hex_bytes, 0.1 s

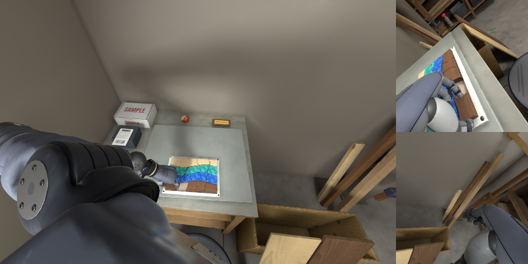R 559 299 24, 0 100 0, 64 0 77, 96, tips 15 -12 123, 21 106 124, 4 106 125, -13 107 122, -28 104 102. L -129 702 263, -1 100 0, -100 -1 5, 25, tips 14 -19 124, 15 -74 125, 6 -45 63, -10 -42 56, -22 -42 51. Head 40 50. Camera 737, 0 77 64, 100 0 0

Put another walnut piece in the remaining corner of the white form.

800800800800800800000800800800800800800800800800800800800800800800800800800800800800B7B7FD8128008027EE801800800800800800800800800800800800
